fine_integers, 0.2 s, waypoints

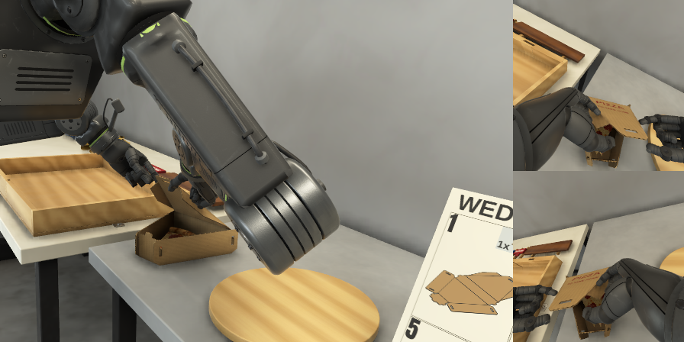R 370 -30 946, 1 83 -56, 87 -28 -39, 27, tips 13 12 104, 13 66 105, 6 37 63, -8 33 56, -18 33 50. L 370 65 947, 3 -83 -56, -87 -30 40, 27, tips 13 -11 105, 13 -65 105, 5 -37 63, -8 -34 56, -17 -33 50. Base. Camera -243 -665 1190, 78 59 -21, 61 -79 7
37048,-2974,94609,-19288,-11261,-6161,2724,1263,1157,10425,1257,6594,10533,551,3688,6265,-793,3337,5597,-1809,3295,5014,36962,6541,94671,19363,-11048,6263,2736,1307,-1101,10489,1256,-6541,10492,534,-3653,6276,-788,-3401,5571,-1744,-3321,4996,0,0,0

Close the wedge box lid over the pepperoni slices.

37488,-3318,94240,-17156,-15332,-4076,2709,1251,1163,10425,1252,6564,10556,551,3688,6290,-796,3337,5604,-1785,3300,4938,37309,6978,94303,17330,-15067,4238,2813,1293,-1107,10489,1342,-6709,10494,532,-3738,6232,-787,-3395,5564,-1789,-3325,4930,-16,-1,1
